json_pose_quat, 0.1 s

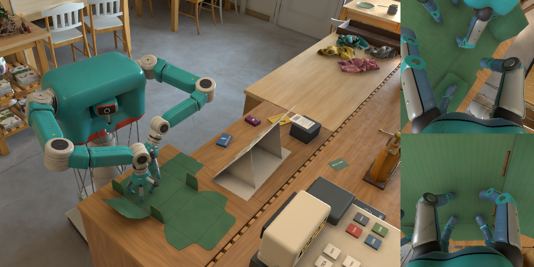R 470 -84 814, 1 -1 -100, -58 -81 0, 56, tips 0 -35 122, 37 0 122, 0 34 122, -36 0 122. L 382 -19 837, 11 -57 -82, 14 -80 58, 62, tips 0 38 118, 96 0 109, 0 -38 117, -95 0 109. Base. Camera 1348 -644 1973, -55 55 -63, 68 73 5
{"right": {"position": [0.470, -0.084, 0.814], "rotation": [0.002, 0.952, -0.305, 0.004], "gripper": 0.056, "thumb": [0.000, -0.035, 0.122], "index": [0.037, 0.000, 0.122], "middle": [0.000, 0.034, 0.122], "ring": [-0.036, 0.000, 0.122]}, "left": {"position": [0.382, -0.019, 0.837], "rotation": [0.302, 0.949, 0.082, 0.031], "gripper": 0.062, "thumb": [0.000, 0.038, 0.118], "index": [0.096, 0.000, 0.109], "middle": [0.000, -0.038, 0.117], "ring": [-0.095, 0.000, 0.109]}, "base": [0.000, 0.000, 0.000]}

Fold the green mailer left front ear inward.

{"right": {"position": [0.469, -0.085, 0.801], "rotation": [0.005, 0.952, -0.306, -0.001], "gripper": 0.060, "thumb": [0.000, -0.037, 0.123], "index": [0.036, 0.000, 0.123], "middle": [0.000, 0.037, 0.123], "ring": [-0.037, 0.000, 0.123]}, "left": {"position": [0.381, -0.008, 0.857], "rotation": [0.306, 0.948, 0.082, 0.030], "gripper": 0.065, "thumb": [0.000, 0.038, 0.119], "middle": [0.000, -0.041, 0.119], "ring": [-0.097, 0.000, 0.108]}}
